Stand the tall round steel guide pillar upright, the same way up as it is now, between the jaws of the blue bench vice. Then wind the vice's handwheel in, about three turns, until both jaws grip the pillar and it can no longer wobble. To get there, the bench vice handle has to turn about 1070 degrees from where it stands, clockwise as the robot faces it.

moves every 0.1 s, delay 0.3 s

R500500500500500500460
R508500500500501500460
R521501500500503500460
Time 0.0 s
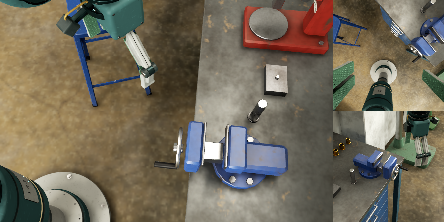C566 R475643347500600500562500421164e338531271

R536503501500506500500
R545505501500509500500
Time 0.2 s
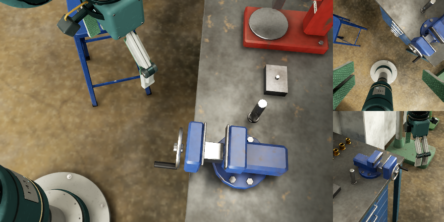C566 R478643347500600500561500421164e339531272

R550509501500510499460
R550512500499510499460
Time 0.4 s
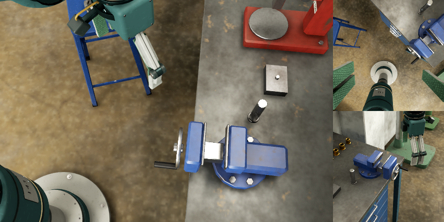C566 R486644347499600501556501417144e345530276

R549514500499510498460
R549516501499510498468
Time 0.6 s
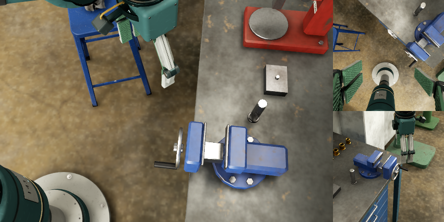C566 R497646347498600501550501413109e355529281

R547518501500510498500
R547520501500510498500
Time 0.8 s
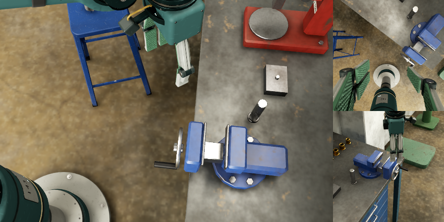C566 R508650347498600500543501410070e365530285

R545522500500510498500
R545524501500510498500
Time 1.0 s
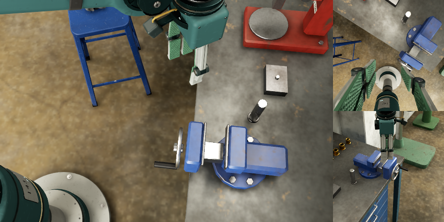C566 R516653347498600500537501407069e375531289

R544526500499510498500
R542527501499510498500
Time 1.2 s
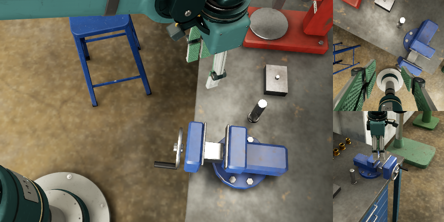C566 R529659347498600500528501404069e385532292

R542529502500510498500
R540530500500510498500
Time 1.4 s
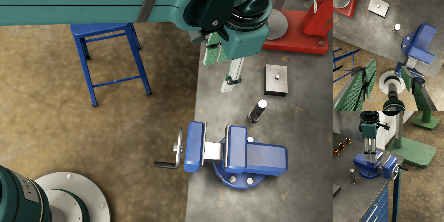C566 R536663347498600500522500403069e395535295

R539532500500510498500
R538533501500510499500
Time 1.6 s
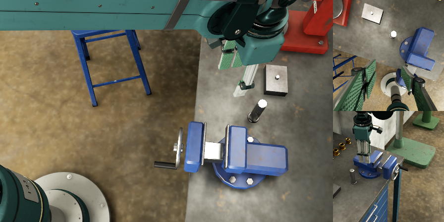C566 R548672347499600500513500401069e405538298

R534533501500510499500
R529531501500510498500
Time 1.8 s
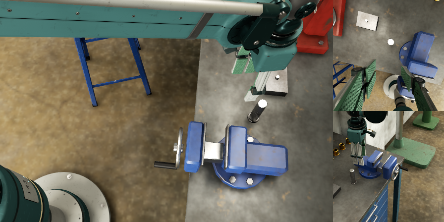C566 R554677347499600500507500400069e414542301

R521525500500509498500
R516520500500507498500
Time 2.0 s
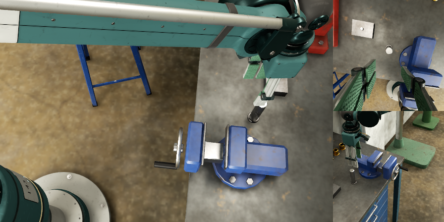C566 R562685347498600500499500400069e423547303

R508511500500504499500
R503504500
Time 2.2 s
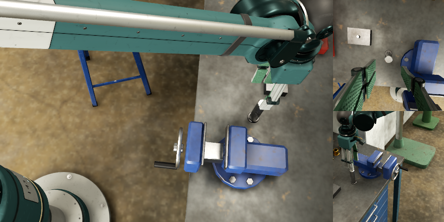C566 R567691347499600500492500400069e429550304

hold
hold
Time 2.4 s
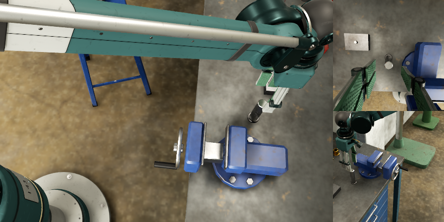C566 R569694347499600500488500401069e432552305

R499502500
R499512499
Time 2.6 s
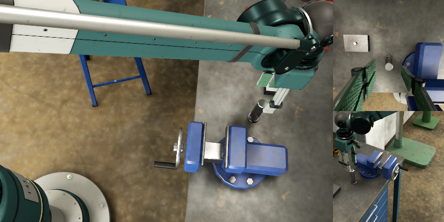C566 R570694347499600500488500401069e432552305

R499522498
R499528498
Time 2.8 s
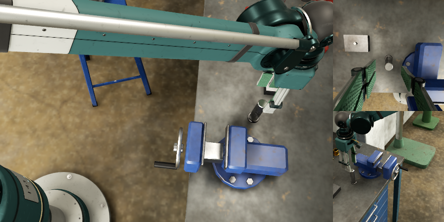C566 R569694347500600500488500401069e432552305

R498529499
R500525500
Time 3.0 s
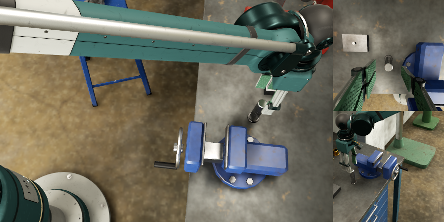C566 R569699347500600500488500401069e433553305

R500519500500500500460
R500512500500500500460
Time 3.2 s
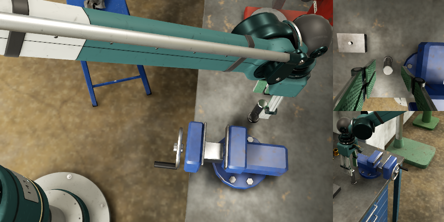C566 R569706346500600500488500401069e436554306

R500507500500500500460
R500503500500500500460
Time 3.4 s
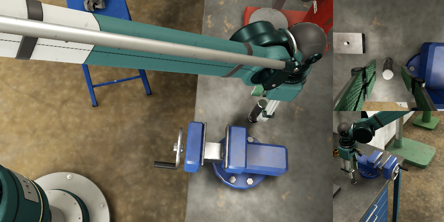C566 R569711346500600500488500401069e438556306

R500501500500500500460
R500500500500500500471
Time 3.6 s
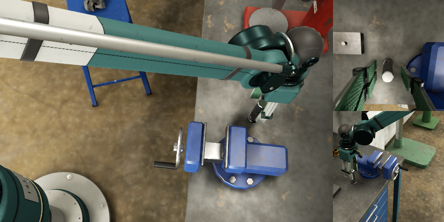C566 R569712346500600500488500401036e439556307

hold
hold
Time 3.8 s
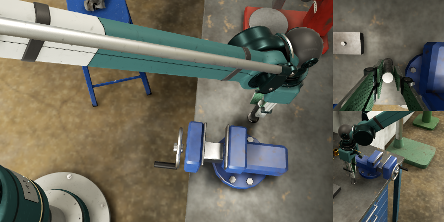C566 R569712347500600500488500401026e439556307

hold
R500492500
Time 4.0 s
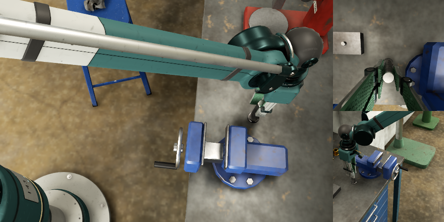C566 R569712347500600500488500401026e439556307

R500482499
R498469498
R496460497
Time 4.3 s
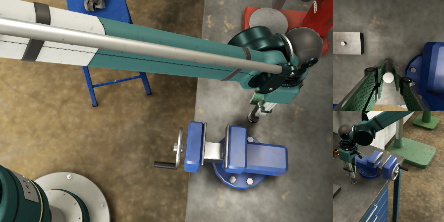C566 R569712347500600500488500401026e438556307

R493454495
R491454492
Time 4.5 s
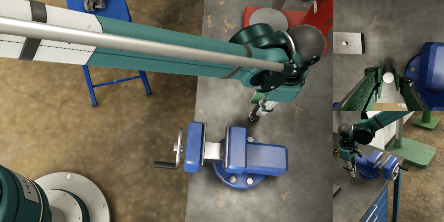C566 R569707346500600500488500401026e435554306

R487455488
R483457485
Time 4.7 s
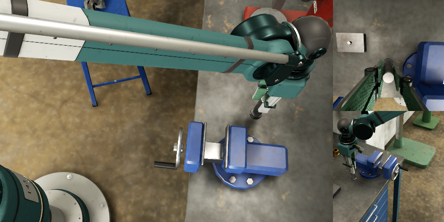C566 R568695345500600500488500401026e430550304

R479461481
R475466478
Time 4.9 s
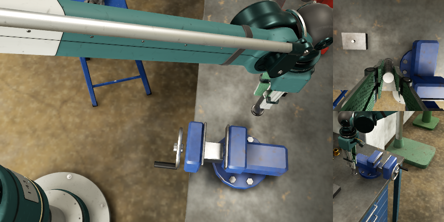C566 R566688343500600500488500401026e424547301

R471473474
R468480471
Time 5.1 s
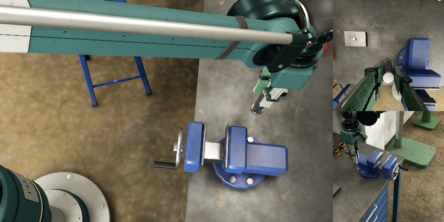C566 R560676339501600500488501401026e416543298

R466488469
R465494469
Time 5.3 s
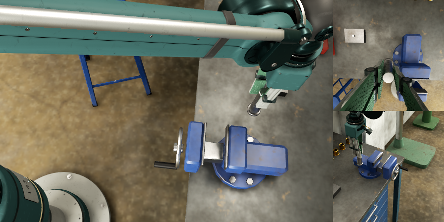C566 R554670333501600501488501401026e408539295

R468500471
R472503475
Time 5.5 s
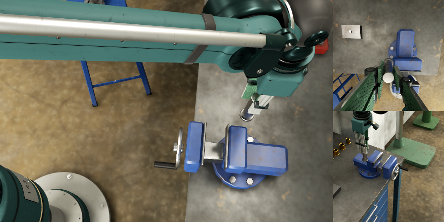C566 R548668328501600501488501401026e399536292

R479504481
R486504487
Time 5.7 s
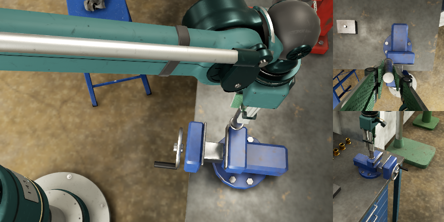C566 R540667321501600501488501401026e392534289

R494502494
R499499498
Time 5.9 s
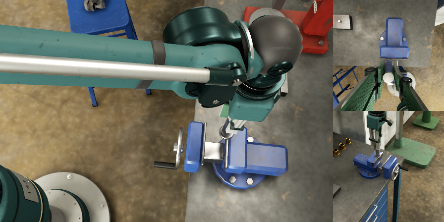C566 R535669316501600501488501401026e387533287

hold
R500499500
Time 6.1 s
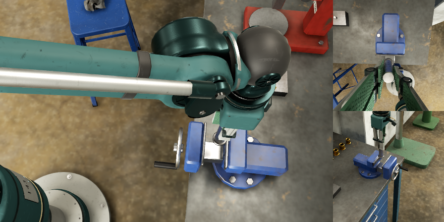C566 R532670314501600501488501401026e386532287

hold
hold
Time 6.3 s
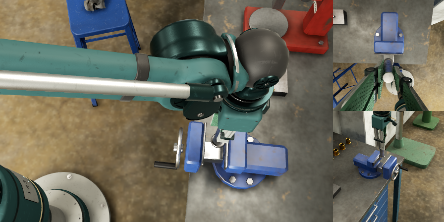C566 R532670313500600500488500401026e387532287

R500512500
R499526500
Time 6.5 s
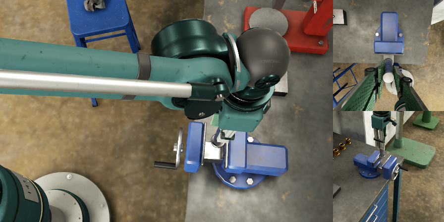C566 R532670313500600500488500401026e387532287

R500533500
R499532500
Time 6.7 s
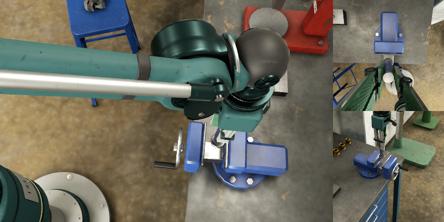C566 R532670313500600500488500401026e388533287

R500527500
R499518500
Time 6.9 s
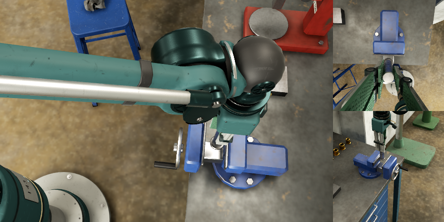C566 R532678313500600500488500401026e391534288

R500509500
R500506500500500500525
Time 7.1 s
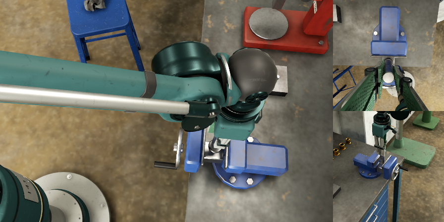C566 R532687313500600500488500401026e395535289

hold
hold
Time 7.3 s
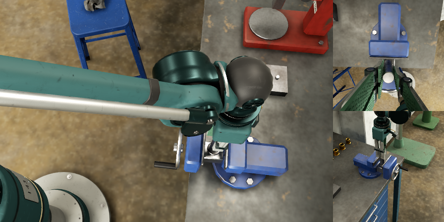C566 R532690313500600500488500401026e397535289

hold
hold
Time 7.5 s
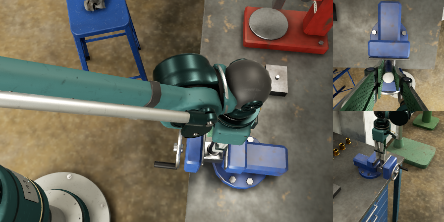C566 R532690313501600500488500401026e397535289

hold
hold
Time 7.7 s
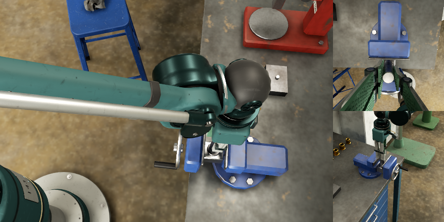C566 R532690313501600500488500401045e397535289

hold
R493493501
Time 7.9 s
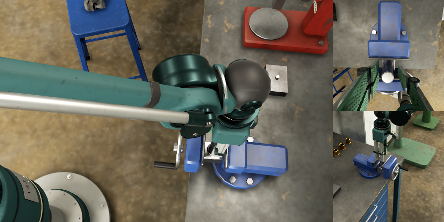C566 R532690313500600500488500401051e397535289

R483486501
R470484502500500499500
R461487502500500497500
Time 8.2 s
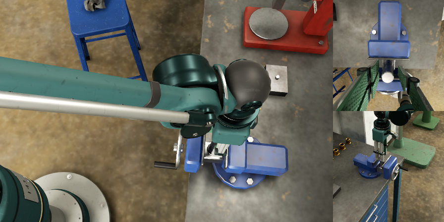C566 R531690313500600500488500401051e395535289

R454491501499500495500
R452497498499500494500
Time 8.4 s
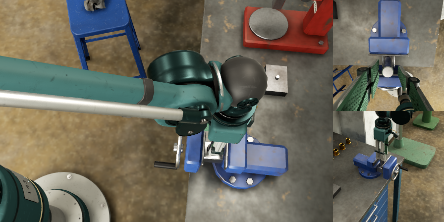C566 R526686314501600500488500401051e388533288

R452504495499500494500
R454511493500500494500
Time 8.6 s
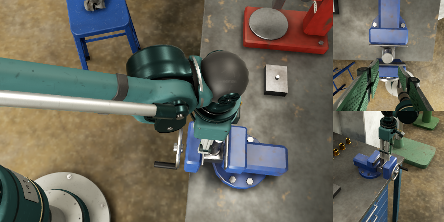C566 R517683314504600500488500401051e376531286

R461521489500500494500
R468530485499500495500
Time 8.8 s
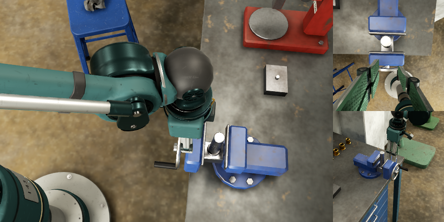C566 R503684313511599498488500401051e363529283

R482538486499500495500
R493543487499500495500
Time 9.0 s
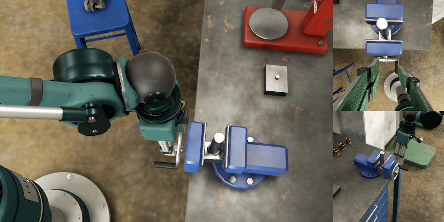C566 R496687312515599499488500401051e353529281

R501543490499500496500
R505540493499500498500
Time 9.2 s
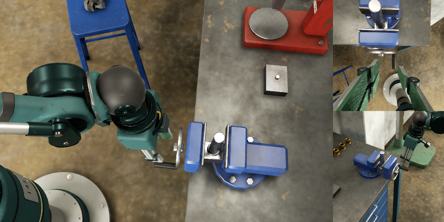C566 R490697308521598498488500401051e352529281

R507533496
R506525498499500501460
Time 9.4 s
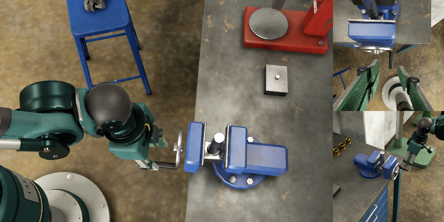C566 R489705306524597498488501401051e360529282

R504516499500500501460
R503509500500500501460
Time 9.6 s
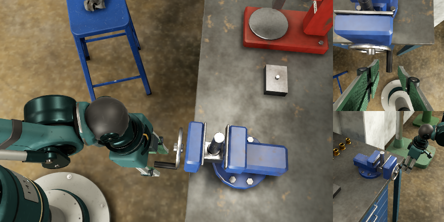C566 R491713305527596497488501401051e370530284

hold
R500501500500500500460
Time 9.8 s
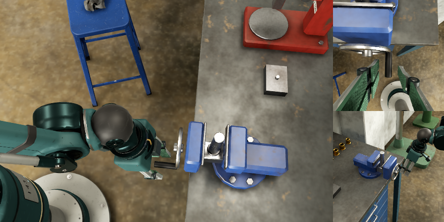C566 R492718304527596497488500401051e376531286

R500500499500500500473
R500500499
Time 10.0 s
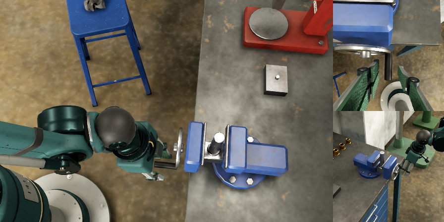C566 R492720304526597497489500401037e377531286

hold
hold
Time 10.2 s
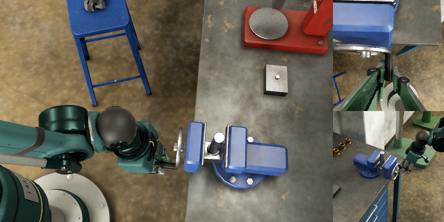C566 R492720304526597497489500401015e377531286

hold
R500510501
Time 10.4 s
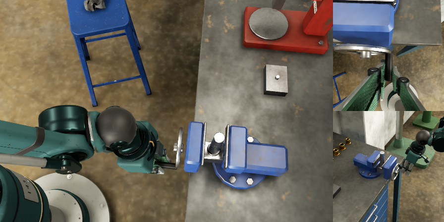C566 R492720304526597497489500401015e377531286

R501521504
R503532513
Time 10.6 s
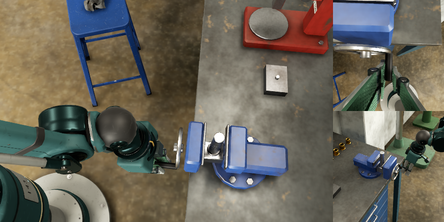C566 R492720304526597497489500401015e377531286

R504536524
R505527536
